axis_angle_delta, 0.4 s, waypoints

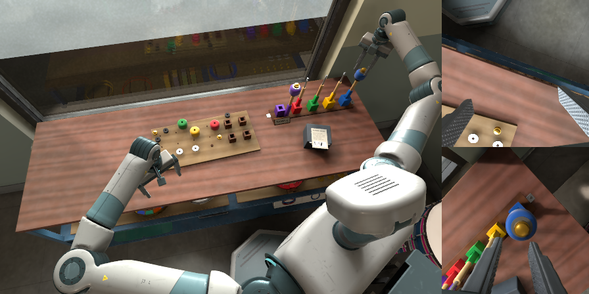R 441 -815 279, 0 0 -100, -99 -15 0, 40. L 570 233 253, 0 0 -100, 0 100 0, 128. Base. Camera 143 285 1176, 39 -30 -87, -63 -77 -1

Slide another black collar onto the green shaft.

right position: 9.8 14.1 2.3; rotation: 0.95 -0.17 -0.26 0.4; gripper: 4.4
left position: 0.0 0.0 0.0; rotation: -0.78 -0.62 0.05 0.1
base: 0.0 0.0 0.0
